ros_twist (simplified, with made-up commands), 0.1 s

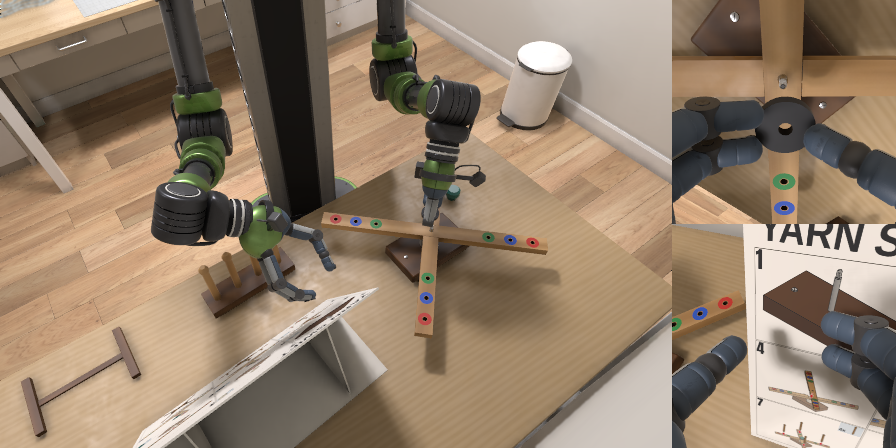R 663 -139 232, 64 51 -57, 62 -79 0, 47, tips 0 -33 146, 12 31 146, -12 32 147. L 541 140 135, 0 0 -100, 82 -58 0, 22, tips 0 20 129, 12 -20 131, -12 -19 130. Base. Camera 1039 -211 874, -58 17 -80, 33 94 -4

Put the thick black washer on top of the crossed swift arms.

right_twist: {linear: {x: 0.000, y: 0.000, z: 0.000}, angular: {x: 0.00, y: 0.00, z: 0.00}}
right_gripper: {position: 0.047}
right_thumb: {thumb_x: 0.000, thumb_y: 0.000, thumb_z: 0.000}
right_index: {index_x: 0.000, index_y: 0.000, index_z: 0.000}
right_middle: {middle_x: 0.000, middle_y: 0.000, middle_z: 0.000}
left_twist: {linear: {x: 0.011, y: 0.018, z: -0.071}, angular: {x: -0.10, y: -0.05, z: 0.00}}
left_gripper: {position: 0.008}
left_thumb: {thumb_x: 0.000, thumb_y: 0.000, thumb_z: 0.000}
left_index: {index_x: 0.000, index_y: 0.000, index_z: 0.000}
left_middle: {middle_x: 0.000, middle_y: 0.000, middle_z: 0.000}
cmd_vel: {linear: {x: 0.000, y: 0.000}, angular: {z: 0.00}}
